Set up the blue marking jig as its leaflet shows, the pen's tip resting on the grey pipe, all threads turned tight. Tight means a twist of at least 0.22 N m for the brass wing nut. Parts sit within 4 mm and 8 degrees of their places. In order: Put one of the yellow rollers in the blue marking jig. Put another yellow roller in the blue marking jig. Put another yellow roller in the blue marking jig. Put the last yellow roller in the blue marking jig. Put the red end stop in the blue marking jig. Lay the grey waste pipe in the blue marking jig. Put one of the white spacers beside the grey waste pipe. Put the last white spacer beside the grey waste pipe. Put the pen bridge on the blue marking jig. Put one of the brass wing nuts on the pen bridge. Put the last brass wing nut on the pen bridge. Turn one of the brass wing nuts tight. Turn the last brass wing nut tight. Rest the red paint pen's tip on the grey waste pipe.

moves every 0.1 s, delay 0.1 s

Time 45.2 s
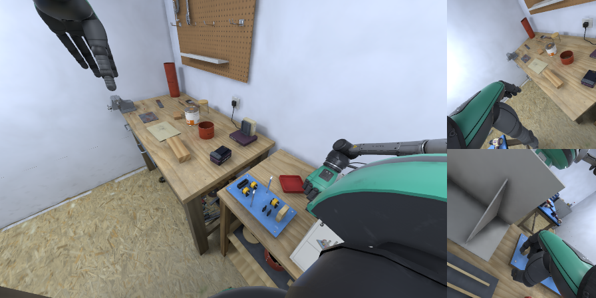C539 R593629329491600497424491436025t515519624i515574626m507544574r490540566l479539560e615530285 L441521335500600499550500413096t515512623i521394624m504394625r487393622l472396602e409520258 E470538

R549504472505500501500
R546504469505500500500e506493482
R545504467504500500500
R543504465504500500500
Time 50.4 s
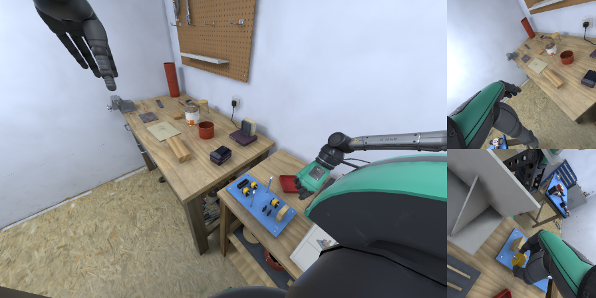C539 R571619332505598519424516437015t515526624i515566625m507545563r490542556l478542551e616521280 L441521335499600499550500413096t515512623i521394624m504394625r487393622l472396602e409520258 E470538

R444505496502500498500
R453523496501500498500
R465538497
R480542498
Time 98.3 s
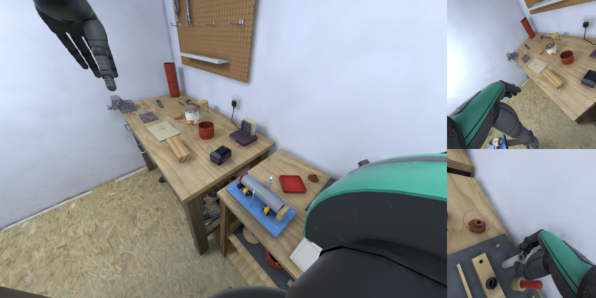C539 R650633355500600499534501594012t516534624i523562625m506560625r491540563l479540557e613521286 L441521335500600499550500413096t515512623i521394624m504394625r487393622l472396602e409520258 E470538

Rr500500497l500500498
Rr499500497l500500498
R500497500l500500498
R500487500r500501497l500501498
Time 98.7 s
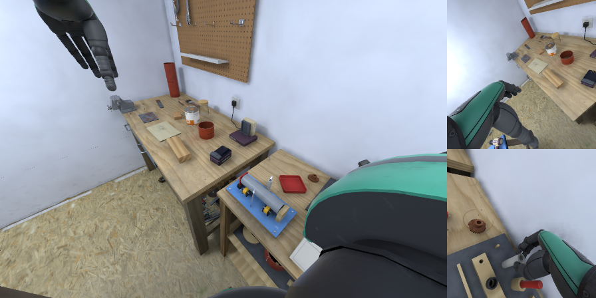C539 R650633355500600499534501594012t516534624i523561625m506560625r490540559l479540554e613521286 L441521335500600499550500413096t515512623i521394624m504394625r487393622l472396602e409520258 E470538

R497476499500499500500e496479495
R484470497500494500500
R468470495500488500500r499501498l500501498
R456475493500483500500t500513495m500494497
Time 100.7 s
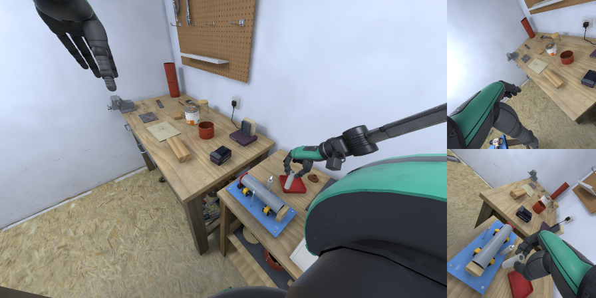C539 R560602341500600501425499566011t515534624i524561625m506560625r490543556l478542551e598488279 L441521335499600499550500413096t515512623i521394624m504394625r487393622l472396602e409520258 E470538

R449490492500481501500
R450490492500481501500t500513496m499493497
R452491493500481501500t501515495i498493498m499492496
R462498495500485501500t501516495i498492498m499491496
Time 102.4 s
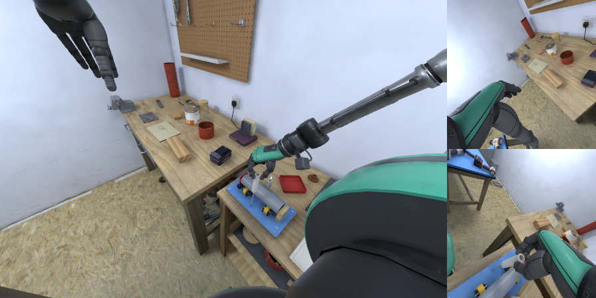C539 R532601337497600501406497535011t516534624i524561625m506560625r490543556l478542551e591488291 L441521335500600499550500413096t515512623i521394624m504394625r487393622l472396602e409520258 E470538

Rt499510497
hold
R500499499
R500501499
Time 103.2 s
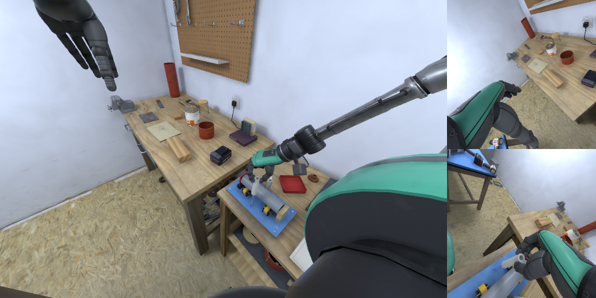C539 R532609337497600500406498535011t515534624i524561625m506560625r490543556l478542551e595497297 L441521335500600499550500413096t515512623i521394624m504394625r487393622l472396602e409520259 E470538

R500532500t500514495i499493498m500492496
R500532499t501516495i499492498
R500531499
R500530500
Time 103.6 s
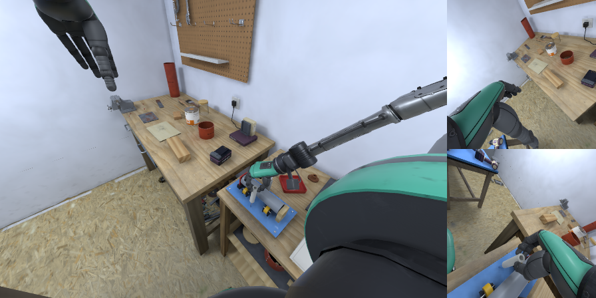C539 R532623337498600500406498535011t515534624i524561625m506560625r490543556l478542551e598510303 L441521335500600499550500413096t515512623i521394624m504394625r487393622l472396602e409520258 E470538

R500521500
R500511500t500512496i499495498m500494497
Rt500504499i500498499m500498499
Rt500499500i500501500m500501500
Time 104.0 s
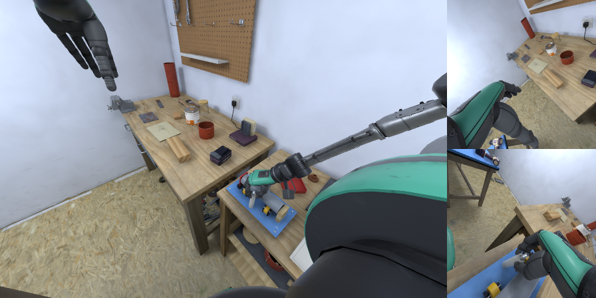C539 R532630337497600500406498535011t515534624i524561625m506560625r490543556l478542551e600516304 L441521335500600499550500413096t515512623i521394624m504394625r487393622l472396602e409520258 E470538

Rt500499500i500501500m500501500
Rt500498500i500502500m500502500
R500500500t500498500i500502500m500502500
Rt500494500i500505500m500505500r500499501l500499501
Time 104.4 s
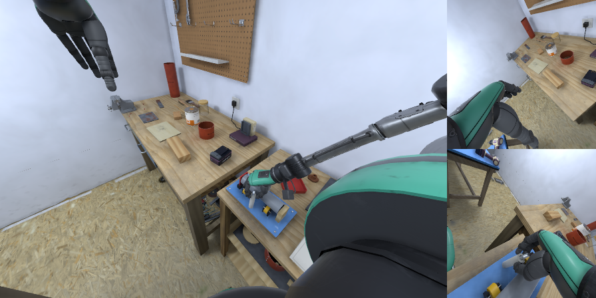C539 R532630337498600500406498535016t515531625i524563625m506562625r490543556l478542551e600516304 L441521335500600499550500413096t515512623i521394624m504394625r487393622l472396602e409520258 E470538

Rt500495500i500504500r500500503
Rt500497500r500499504l500499504
Rr500497504l501499503
Rr500498506l501499506
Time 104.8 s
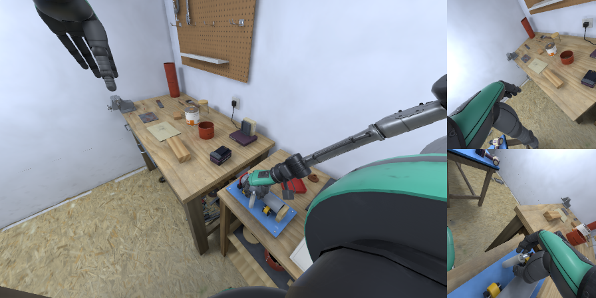C539 R532630337497600500406497535025t515527625i524567625m506567625r490541560l478540554e600516304 L441521335500600499550500413096t515512623i521394624m504394625r487393622l472396602e409520258 E470538

Rr500500504
Rr500500504l500499504
Rr500500502l500500502
hold
R500497500r500500501
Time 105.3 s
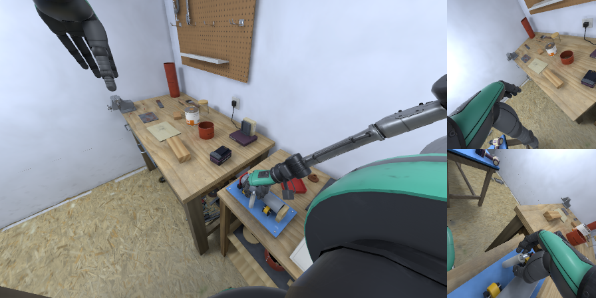C539 R532630337497600500406497535025t515527625i524567625m506567625r490540565l478539559e600516304 L441521335500600499550500413096t515512623i521394624m504394625r487393622l472396602e409520258 E470538

R500485500
R501472500t500497500i499502500m501503500
R506462501500503500500t500492500i499508500m501508500
R512460503500507500500
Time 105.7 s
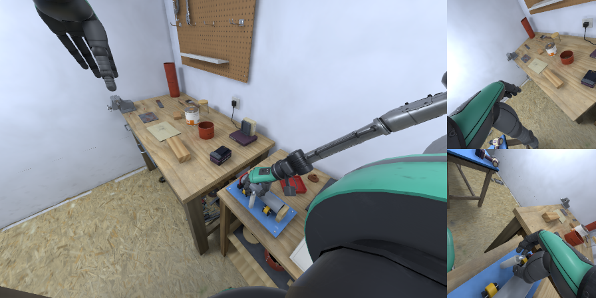C539 R532624337497600501406497535026t515526625i524568625m506567625r490540566l478539559e599510302 L441521335500600499550500413096t515512623i521394624m504394625r487393622l472396602e409520258 E470538

R522471505500513500500i500505500m500505500
R531486508499517500500
R536497509499519500500
R536502510499519500500
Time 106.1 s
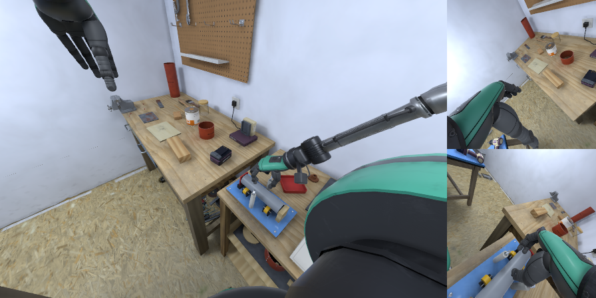C539 R542612340497600501415497553041t515519625i523575625m507575625r490540566l478539559e602499290 L441521335500600499550500413096t515512623i521394624m504394625r487393622l472396602e409520259 E470538

R535505509500520499500
R535506509500520499500
R535507508500519500500
R535507508500519500500
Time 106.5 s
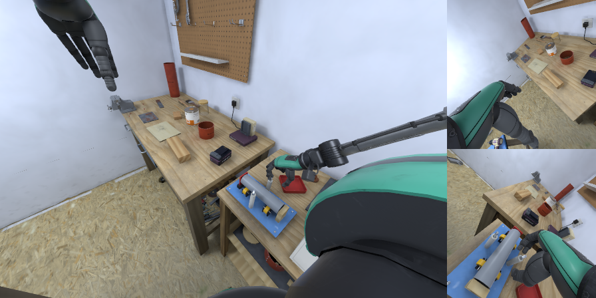C539 R557614344498600501433498575041t515519625i523575625m507575625r490540566l478539559e608503282 L441521335500600499550500413096t515512623i521394624m504394625r487393622l472396602e409520258 E470538

R535508507500519499500
R535508507499520499500
R535508506499520500500
R535507505500519500500e508509487
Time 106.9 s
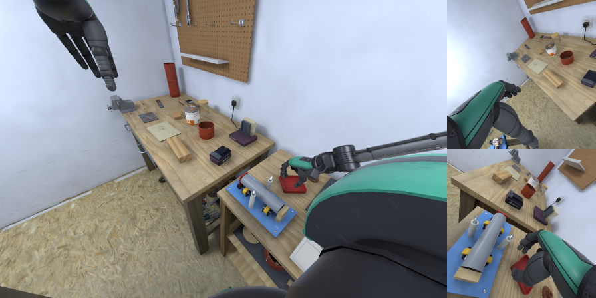C539 R570618346498600501453498589041t515519625i523575625m507575625r490540566l478539559e611507277 L441521335500600499550500413096t515512623i521394624m504394625r487393622l472396602e409520258 E470538

R535507503500519499500
R536507503500519499500
R535508502500520499500
R535508501500520500500
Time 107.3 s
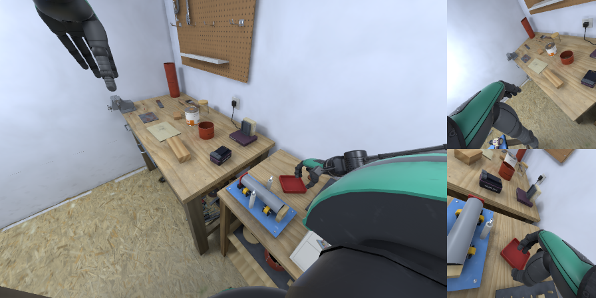C539 R586621349499600501483499599041t515519625i523575625m507575625r490540566l478539559e615512271 L441521335500600499550500413096t515512623i521394624m504394625r487393622l472396602e409520258 E470538

R535508500500519500500
R536507499500519499500
R535507498500519499500
R535507497500520500500
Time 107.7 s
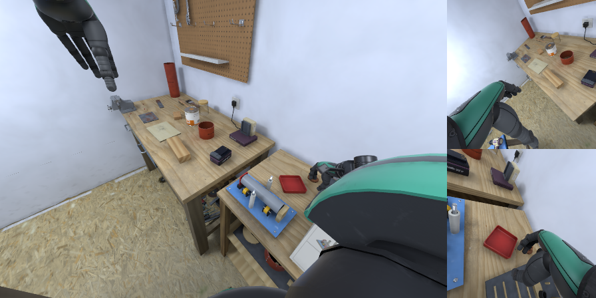C539 R601625348499600501511499599041t515519625i523575625m507575625r490540566l478539559e617515268 L441521335500600499550500413096t515512623i521394624m504394625r487393622l472396602e409520258 E470538

R535508496500520500500
R536508496499519499500
R536508496499519499500
R536508495500519500500
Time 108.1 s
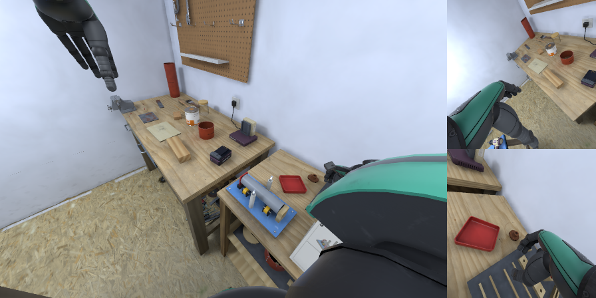C539 R614628347499600501536500593041t515519625i523575625m507575625r490540566l478539559e618517267 L441521335500600499550500413096t515512623i521394624m504394625r487393622l472396602e409520258 E470538

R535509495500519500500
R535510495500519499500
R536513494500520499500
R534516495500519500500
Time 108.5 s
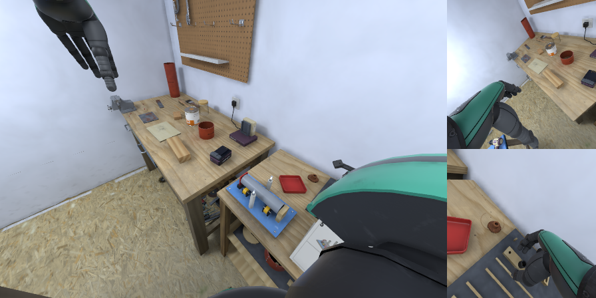C539 R629632345500600500560500580041t515519625i523575625m507575625r490540566l478539559e618520268 L441521335500600499550500413096t515512623i521394624m504394625r487393622l472396602e409520258 E470538

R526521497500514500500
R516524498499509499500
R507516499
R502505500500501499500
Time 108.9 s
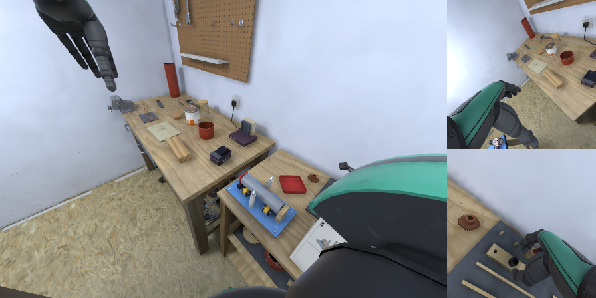C539 R640640344500600500576500566041t515519625i523575625m507575625r490540566l478539559e618526274 L441521335500600499550500413096t515512623i521394624m504394625r487393622l472396602e409520258 E470538

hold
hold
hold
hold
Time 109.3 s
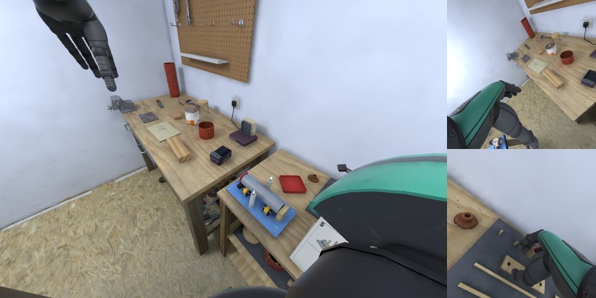C539 R641642344500600500576500565041t515519625i523575625m507575625r490540566l478539559e618527275 L441521335500600499550500413096t515512623i521394624m504394625r487393622l472396602e409520258 E470538

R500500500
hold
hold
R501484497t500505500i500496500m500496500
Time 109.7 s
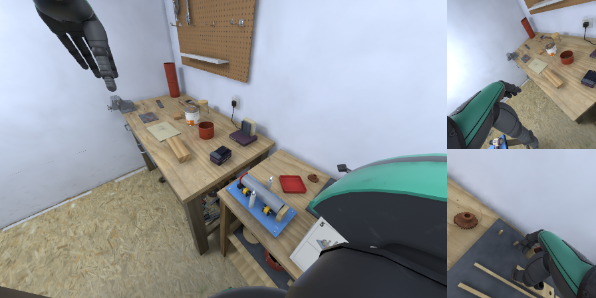C539 R641642344501600500576500565041t515519625i523575625m507575625r490540566l478539559e618527275 L441521335500600499550500413096t515512623i521394624m504394625r487393622l472396602e409520258 E470538

R504470492i500495500m500495500
R513466479t500502500i500499500m499500500
R520473466t501507499i500498500m500498500r500500499
R524492459500500501500t500501500r500499500
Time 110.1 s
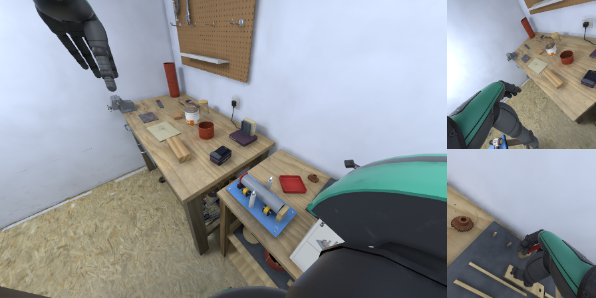C539 R645631338501600500576499565034t515523625i524572625m506572625r490540566l478539559e618518264 L441521335500600499550500413096t515512623i521394624m504394625r487393622l472396602e409520258 E470538

R523514460t500505499i500497500m500497500r500500499
R516528474t500498500i500499500m500499500r500500501
R507531489
R501520498
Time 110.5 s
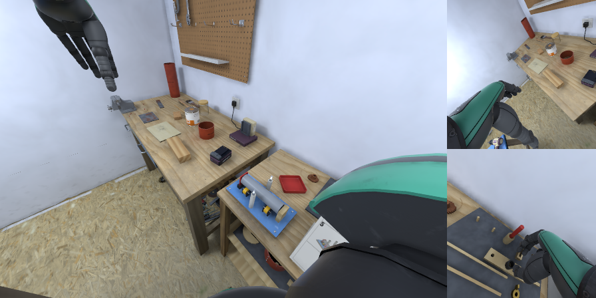C539 R652637325500600500576500565028t515526624i523569625m506570625r490540566l478539559e620523259 L441521335500600499550500413096t515512623i521394624m504394625r487393622l472396602e409520259 E470538

hold
hold
R500499499
R500501499
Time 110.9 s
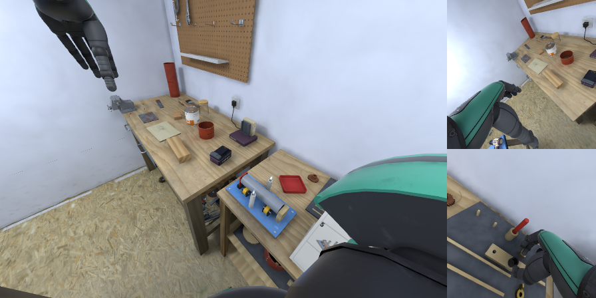C539 R652640324500600500576500565030t515524624i524569625m506570625r490540566l478539559e620524259 L441521335500600499550500413096t515512623i521394624m504394625r487393622l472396602e409520258 E470538

R500508500500501500500
R500514500
R500516500
R500514500
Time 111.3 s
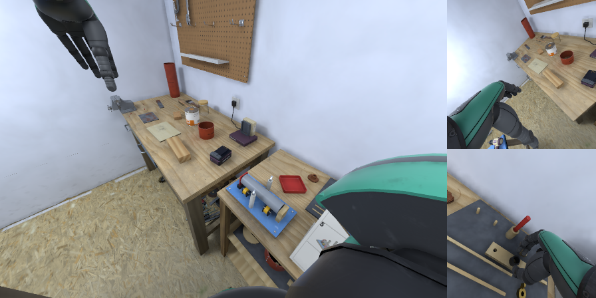C539 R652644324500600500577500564030t515524624i524569625m506570625r490540566l478539559e620528260 L441521335500600499550500413096t515512623i521394624m504394625r487393622l472396602e409520258 E470538

R500508500
hold
hold
Rt500502500i500497500m500498500
Rt500504500i500495500m500495500
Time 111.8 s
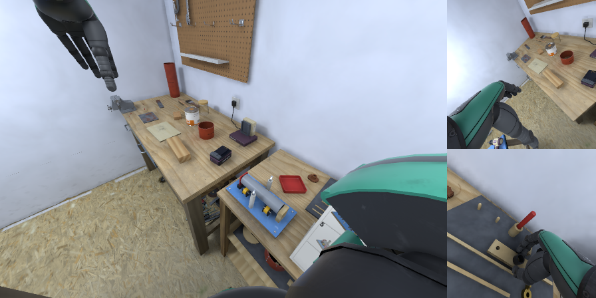C539 R652647324500600500577500564030t515524624i524569625m506570625r490540566l478539559e621530261 L441521335500600499550500413096t515512623i521394624m504394625r487393622l472396602e409520258 E470538

Ri500495500
Rt500504500i500495500m500495500
Rt500503500i500495500m500495500
Rt500503500i500495500m500495500
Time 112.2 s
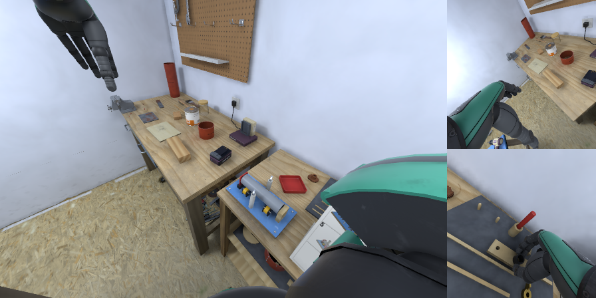C539 R652647324500600500577500564020t515529624i524563626m506564625r490540566l478539559e621530261 L441521335500600499550500413096t515512623i521394624m504394625r487393622l472396602e409520258 E470538

Rt500499500i500499500m500495500
Rt500504499i500497499m500499499r500500499
Rt501513497i499494498m500496498r500500497l501500498
Rt502521493i498491497m499493496
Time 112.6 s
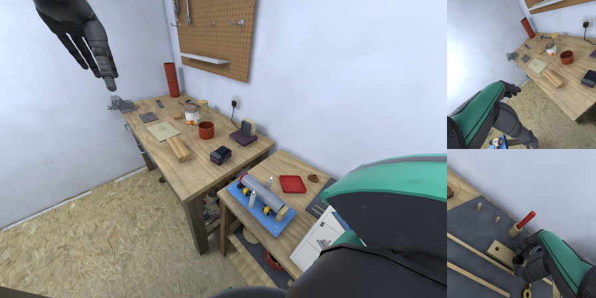C539 R652647324500600500577500564018t515528624i524561625m506561625r490540566l478539559e621530261 L441521335500600499550500413096t515512623i521394624m504394625r487393622l472396602e409520258 E470538

Rt502521493i498490497m499491496r500500497l501500497
Rt502521493i498489496m499490496r500500497
Ri498488496m500490496r500500497l500500498
Rr500500497l500500498
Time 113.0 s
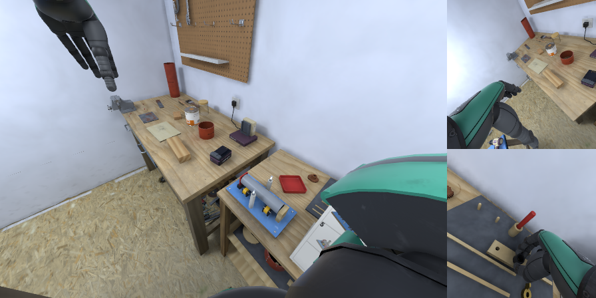C539 R652647324500600500577500564014t516531624i524561626m505560625r490540562l479539556e621530261 L441521335500600499550500413096t515512623i521394624m504394625r487393622l472396602e409520258 E470538

Rr500500497l500500498
R499497500
R499485500r500501497l500501498
R497471501500499500500
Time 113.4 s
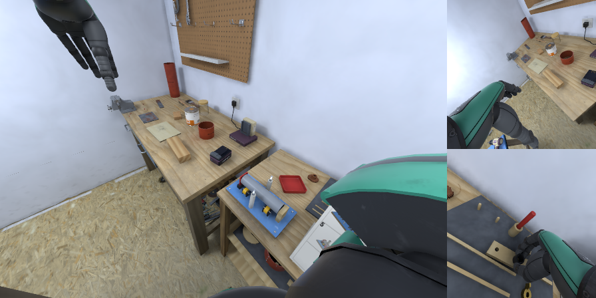C539 R652646324500600500577500564014t515531624i524561625m506560625r490540559l479540554e620528260 L441521335500600499550500413096t515512623i521394624m504394625r487393622l472396602e409520258 E470538

R488460504500495500500
R478456509500491500500r500501499l500501498
R467462514500486500500
R458471517500483500500
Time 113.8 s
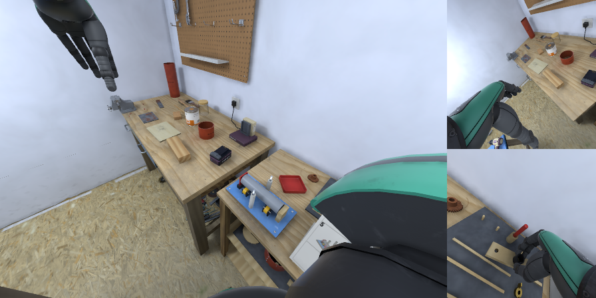C539 R646630327500600500571500571014t515531624i523561625m506560625r490541557l478541552e618515257 L441521335499600499550500413096t515512623i521394624m504394625r487393622l472396602e409520259 E470538

R454481519500481501500r499501499
R454487519500481501500
R454491519500481501500
R454493518501481500500
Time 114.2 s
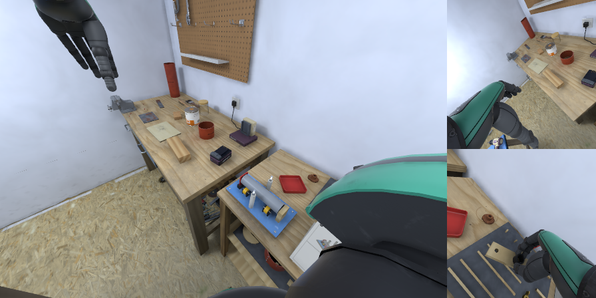C539 R630623333500600500552500585014t515531624i523561625m506560625r490542556l478541551e616510257 L441521335500600499550500413096t515512623i521394624m504394625r487393622l472396602e409520258 E470538

R453494516501481500500
R452493515500481501500
R452493513500481501500
R453493511500481501500
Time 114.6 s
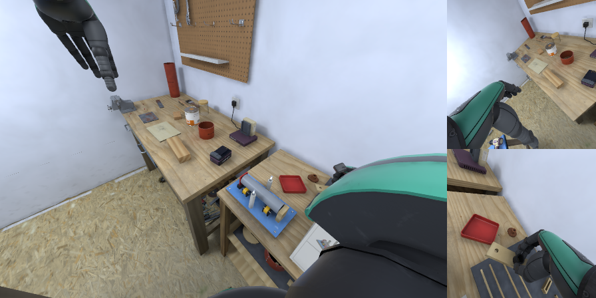C539 R610620340500600500527500596014t515531624i523561625m506560625r490542556l478541551e616509261 L441521335499600499550500413096t515512623i521394624m504394625r487393622l472396602e409520258 E470538

R452493510501481501500
R452493508501481500500
R451493506500481500500
R451493505500481500500
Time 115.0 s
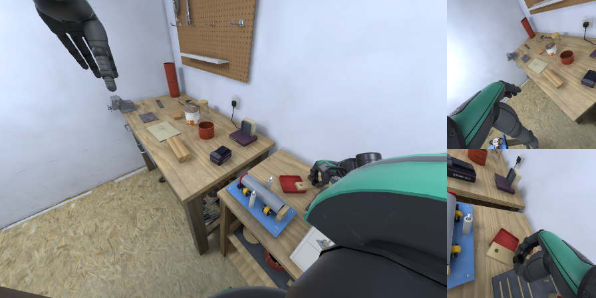C539 R587617345500600501497499600014t515531624i523560625m506560625r490542556l478541551e614507268 L441521335499600499550500413096t515512623i521394624m504394625r487393622l472396602e409520258 E470538

R451493504500481501500
R450493502500481501500
R451493501500481501500
R450493500501481501500
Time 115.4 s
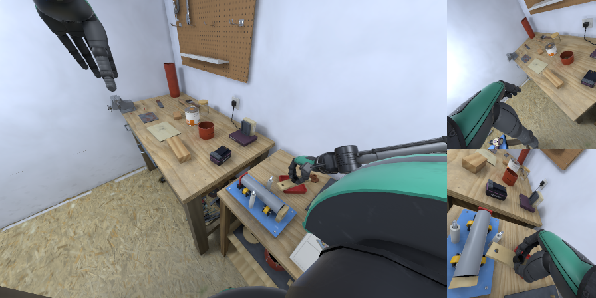C539 R567614346499600500469499595014t515531624i523560625m506560625r490542556l478541551e612506276 L441521335499600499550500413096t515512623i521394624m504394625r487393622l472396602e409520258 E470538

R450494500501481500500
R452496500500481500500
R462501500500485501500
R474506501500490501500
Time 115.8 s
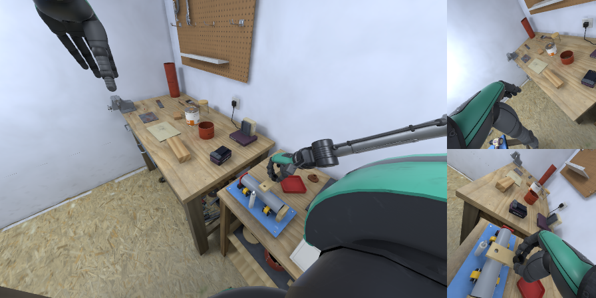C539 R547612346499600500445499583014t515531624i523560625m506560625r490542556l478541551e608507286 L441521335499600499550500413096t515512623i521394624m504394625r487393622l472396602e409520258 E470538

R488505501
R497502500
hold
hold
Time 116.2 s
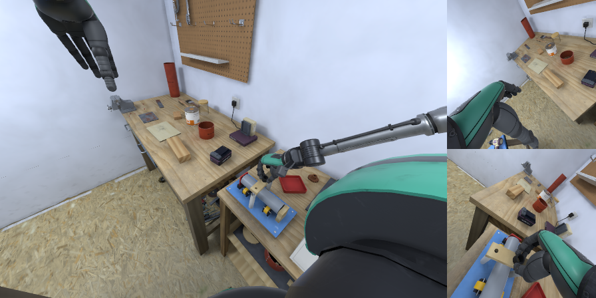C539 R542614346498600500440499580014t515531624i523560625m506560625r490542556l478541551e608509289 L441521335500600499550500413096t515512623i521394624m504394625r487393622l472396602e409520258 E470538

R499499499501503501500
R499500500500505501500
R499502500500504501500
R500503500
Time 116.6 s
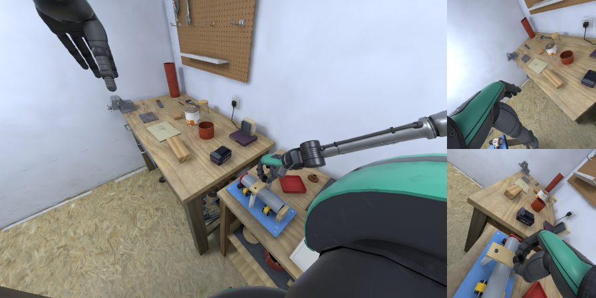C539 R542614346497600501444498583014t515531624i523560625m506560625r490542556l478541551e609511288 L441521335500600499550500413096t515512623i521394624m504394625r487393622l472396602e409520258 E470538

R500504500
R501505500
R500504500
hold
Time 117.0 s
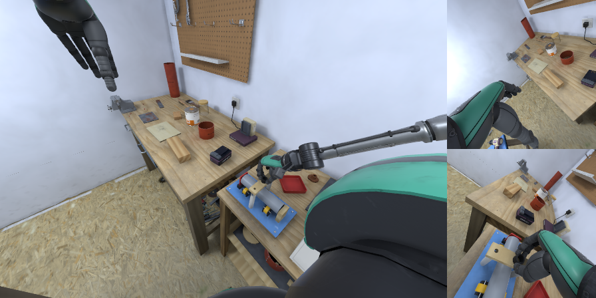C539 R542616346497600501444497583014t515531624i523560625m506560625r490542556l478541551e610513288 L441521335500600499550500413096t515512623i521394624m504394625r487393622l472396602e409520258 E470538

hold
hold
R500509499
R500517499499500501500
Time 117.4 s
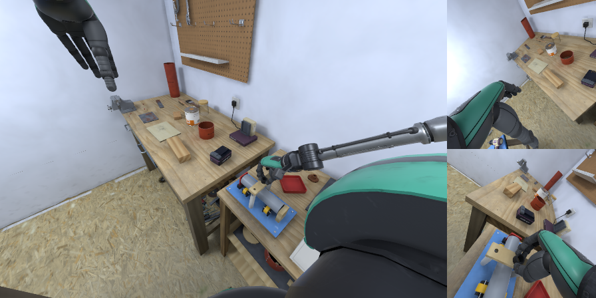C539 R542618346497600501444497583014t515531624i523560625m506560625r490542556l478541551e610515289 L441521335500600499550500413096t515512623i521394624m504394625r487393622l472396602e409520258 E470538

R500515500
R501509500t502515495i499491497m500493497r500501500
Rt501505499i500497499m500498499
R500501500t500499500i500501500m500501500r500499500
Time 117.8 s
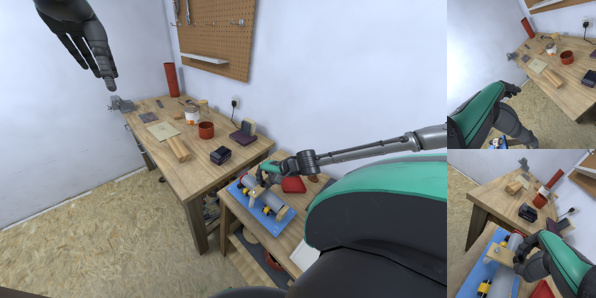C539 R542622346496600500444498583015t515531624i524561625m506561625r490543556l478541551e611519290 L441521335500600499550500413096t515512623i521394624m504394625r487393622l472396602e409520258 E470538

Rt500499500i499502500m500501500r500499500
Rt500498500i499502500m500502500
Rt500498500i500502500m500502500
Rt500495500i500506500m500506500r500500501l500499501
Ri500505500r500498503l501497503
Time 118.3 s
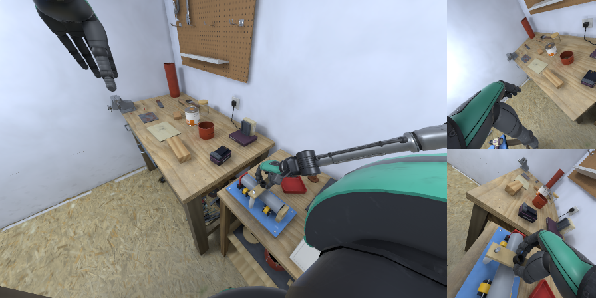C539 R542623346496600500444498583021t515528624i524564626m506563625r490542556l478541551e611519290 L441521335500600499550500413096t515512623i521394624m504394625r487393622l472396602e409520258 E470538

Rt500498500r500499506l501498505
hold
Rr500500503
Rr500500502l500501503
